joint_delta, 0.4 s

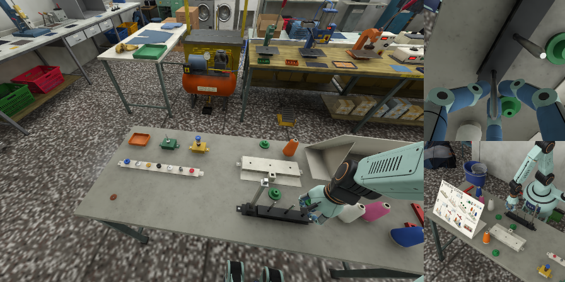R joints 18 6 137 7 27 -24, 282 -101 891, 1 -1 -100, 100 0 1, 12, tips 0 -14 146, 12 7 147, -12 7 147. Torso joints 239. Base. Camera 51 222 1483, 65 10 -76, 15 -99 0

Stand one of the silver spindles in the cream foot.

R500500500500500500488t500506500i495497500m506497500 B500500500
